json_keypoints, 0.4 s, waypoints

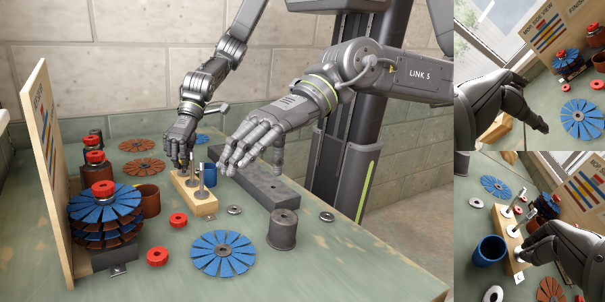R 452 2 57, 5 5 -100, 75 65 7, 4, tips 13 29 105, 20 45 106, 5 46 105, -8 34 55, -18 33 50. L 449 292 180, 30 1 -95, -95 -3 -30, 81, tips 13 10 103, 18 -89 104, 3 -90 105, -11 -90 102, -24 -88 86. Base. Camera 658 595 358, -44 -81 -39, -88 46 4
{"right": {"points": [445.7, -3.2, 176.4, 442.5, -5.7, 55.9, 460.8, 10.2, 57.5], "thumb": [12.9, 28.8, 104.5], "index": [20.4, 45.1, 105.7], "middle": [5.4, 46.3, 105.4], "ring": [-8.3, 33.7, 55.4], "little": [-17.9, 33.0, 50.1]}, "left": {"points": [413.7, 291.6, 294.9, 401.5, 291.0, 165.3, 497.5, 293.6, 195.3], "thumb": [12.6, 10.4, 103.3], "index": [17.7, -89.0, 104.3], "middle": [3.4, -89.5, 105.2], "ring": [-10.5, -90.1, 102.1], "little": [-23.6, -87.9, 85.7]}, "base": [0.0, 0.0, 0.000]}

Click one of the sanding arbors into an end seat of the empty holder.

{"right": {"points": [445.4, -3.8, 192.2, 443.6, -5.0, 71.8, 459.1, 8.4, 73.1], "thumb": [13.1, 37.0, 103.3], "index": [20.1, 44.1, 105.3], "middle": [5.0, 44.9, 104.0], "ring": [-8.3, 33.7, 52.4], "little": [-17.5, 33.0, 47.7]}, "left": {"points": [414.5, 291.8, 294.8, 401.7, 291.2, 165.3, 497.8, 294.3, 194.9]}, "base": [0.2, 0.1, 0.000]}
